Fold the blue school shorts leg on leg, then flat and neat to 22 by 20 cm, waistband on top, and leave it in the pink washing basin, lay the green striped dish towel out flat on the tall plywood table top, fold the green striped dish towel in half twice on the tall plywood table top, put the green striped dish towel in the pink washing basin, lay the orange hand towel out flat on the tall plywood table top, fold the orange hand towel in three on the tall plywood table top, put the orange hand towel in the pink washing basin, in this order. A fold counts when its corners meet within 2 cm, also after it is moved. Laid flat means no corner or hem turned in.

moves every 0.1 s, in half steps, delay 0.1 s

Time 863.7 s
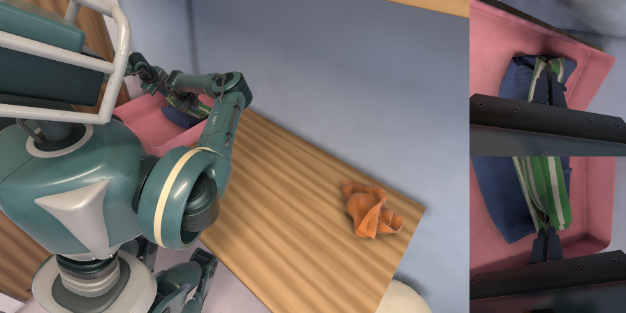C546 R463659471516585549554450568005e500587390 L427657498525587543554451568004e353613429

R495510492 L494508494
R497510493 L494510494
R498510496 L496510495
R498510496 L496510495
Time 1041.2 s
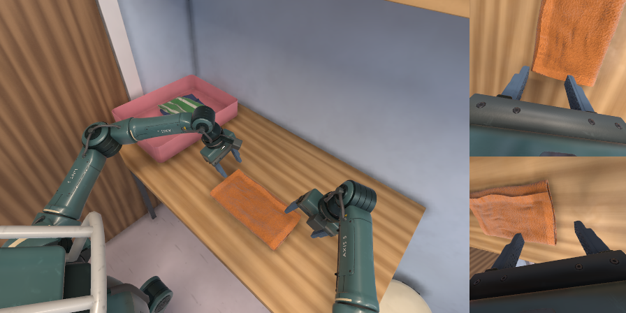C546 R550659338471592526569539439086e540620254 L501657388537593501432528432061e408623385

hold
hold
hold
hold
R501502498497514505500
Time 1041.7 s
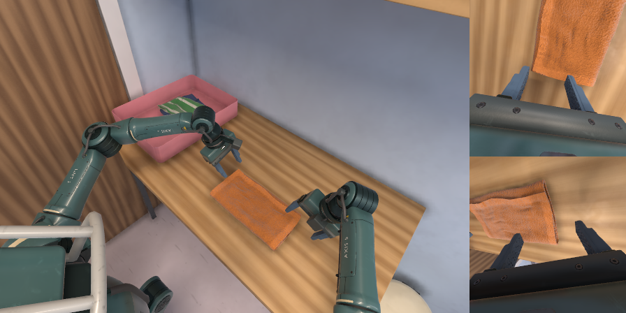C546 R550659338470592526568540438089e540620254 L501657388537593501432528432061e408623385

R502504497494528510505
R503504495492536514500
R502504497492536514504
R502504497493536515500
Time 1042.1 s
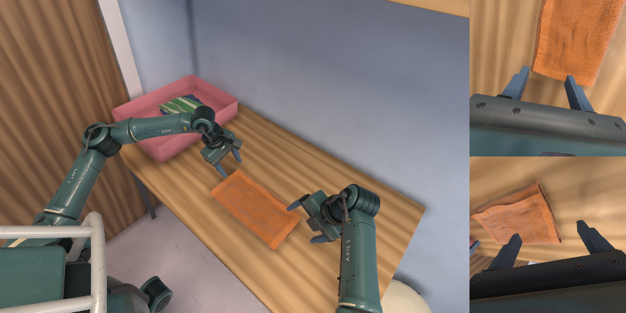C546 R550660338469591528551541424096e541620252 L501657388537593501432528432061e408623385

R500504496493534515500
R500504496492534514500
R501504498492536514504e499492490
R501504498491534515500
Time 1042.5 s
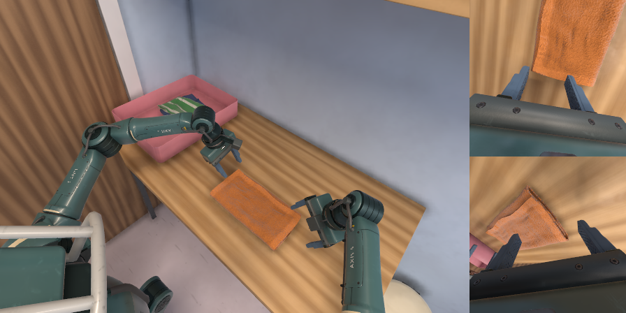C546 R550660337467589531526540412100e541620250 L501657388537593501432528432061e407624385

R501504498490534517500
R500506500491532518500
R498506499490532520503
R498506499490530520500
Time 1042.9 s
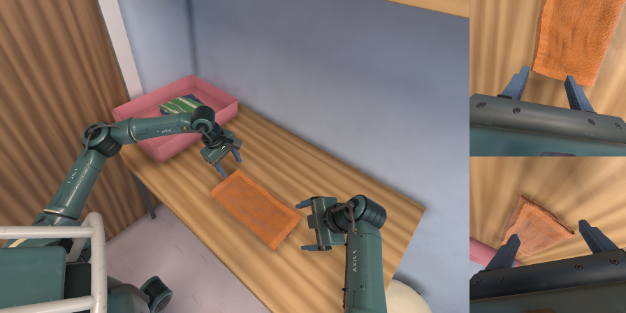C546 R550661337464587534498536407103e542620248 L501657388537593501432528432061e408624385

R500506500491530523500
R500508500491530523500
R500508500492530521503
R498508499490530520500
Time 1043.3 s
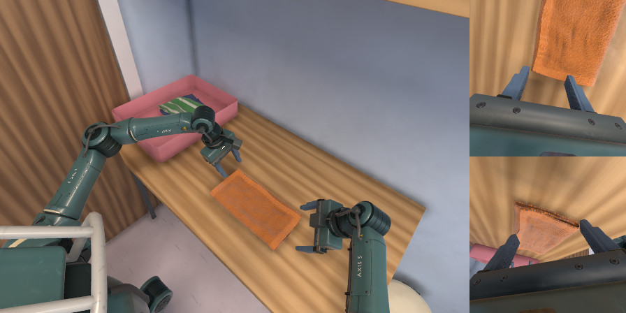C546 R550663337458583537472527408106e543622247 L501657388537593501432528432061e408624385

R499510497490530520500
R500510500491528518500
R500508500493524519500
R500506500492522516500
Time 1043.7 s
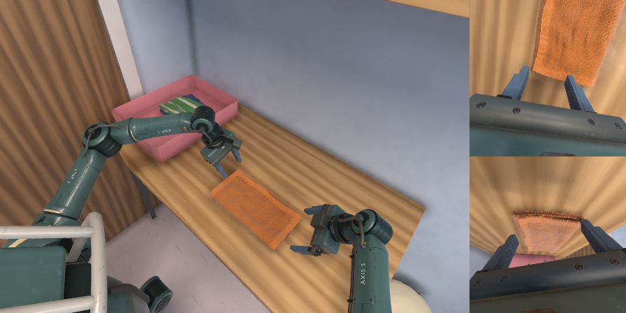C546 R550665336455579541450516415107e543623245 L501657388537593501432528432061e408624385

R500506500493520515503
R498506499496518511500
R500506500496516511500
R500504500497514510500
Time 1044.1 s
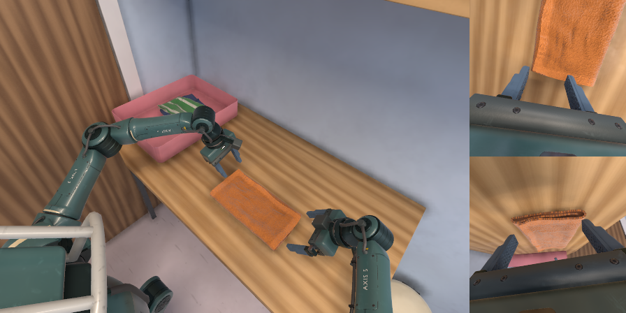C546 R550666336453576545437507423110e544624243 L501657388537593501432528432061e408624385

R500504500496512507500
R500504500497510505500
R500502500497506505500
R500502500498504503500
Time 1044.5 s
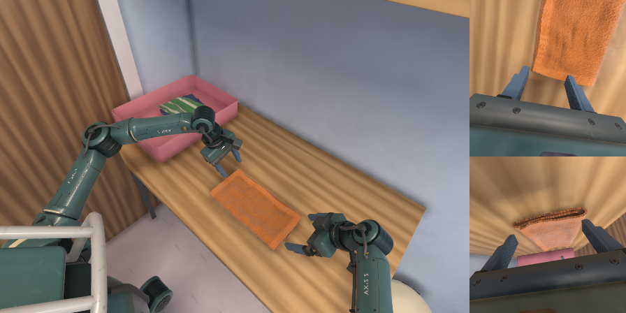C546 R550667336453575547430501428110e544624242 L501657388537593501432528432061e408624385

hold
hold
hold
R499500506498500496493
R497500512492500490474
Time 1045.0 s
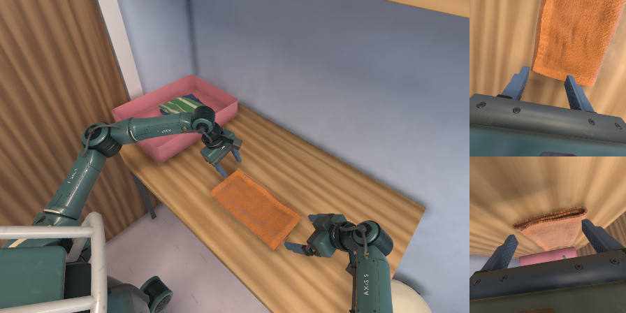C546 R550667336453575547430500429110e544624243 L501657388537593501432528432061e408624385

R495500520484500484500
R495502525480500479467
R493502526477500477500
R492504525478500475466e468464560
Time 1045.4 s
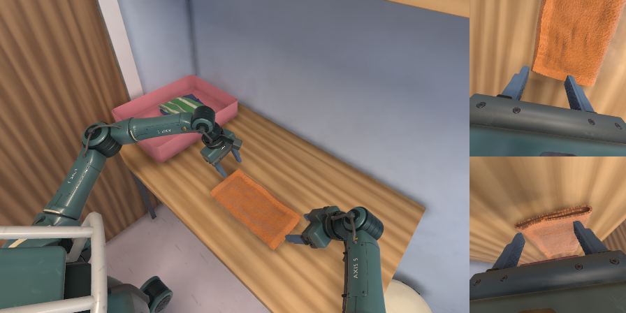C546 R549667341462585537430500429075e540619252 L501657388537593501432528432061e408624385

R490504524478498475500
R491506523478500475478
R490514520477500477500
R490520517478500478493
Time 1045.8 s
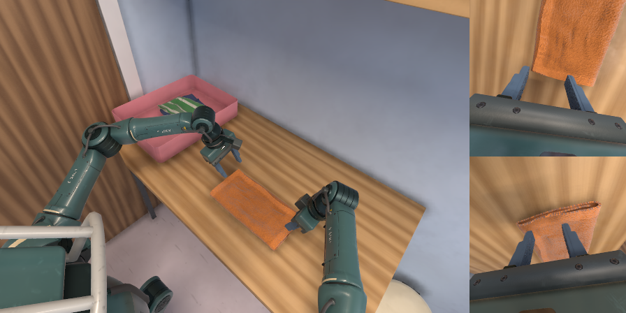C546 R547668346478595522430500428039e533613264 L501657388537593501432528432061e408624385

R492522514482500483500e481506540
R495518509488500486500e490510524
R498512503
hold
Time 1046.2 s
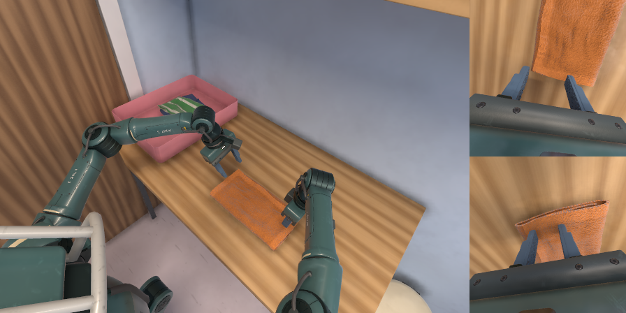C546 R546672348490599510430500428036e530614271 L501657388537593501432528432061e408624385

hold
hold
hold
R500504500
R500510500
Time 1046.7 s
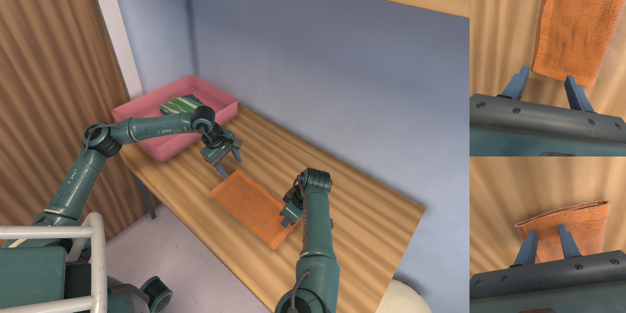C546 R545673348490599510430501428036e530614270 L501657388537593501432528432061e408624385

R500512500
R500512500
R500512500500502500500
R502512501
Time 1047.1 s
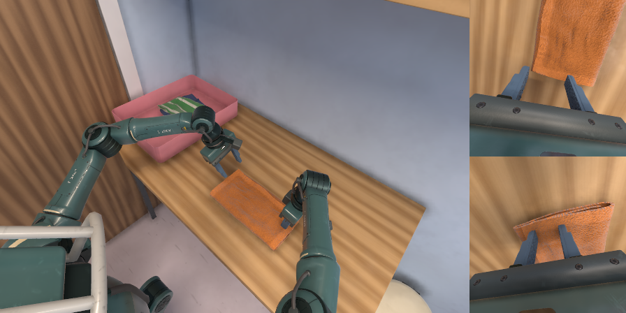C546 R545675348490599510430500428036e531615270 L501657388537593501432528432061e408624385

R502512501
R500512500497500501500
R500498500500500500500
R500496500500500500500
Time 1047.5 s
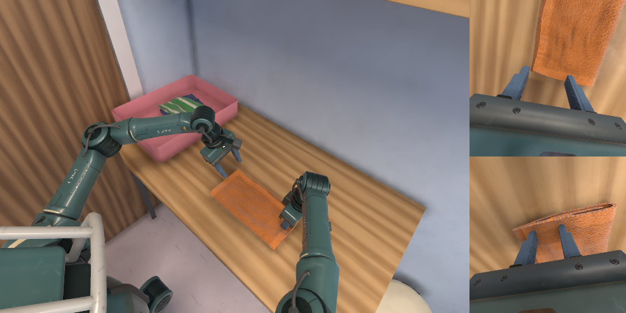C546 R546676349490599510430500429036e531615271 L501657388537593501432528432061e408624385

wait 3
R500502500
hold
hold
R500504500
hold
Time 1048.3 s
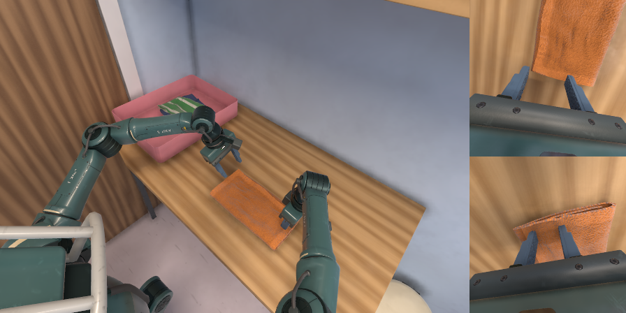C546 R545676348490599510430500429036e531615271 L501657388537593501432528432061e408624385

R500504500
hold
R500504500
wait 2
R500504500500500500494
R502504501
R502504504500500500494
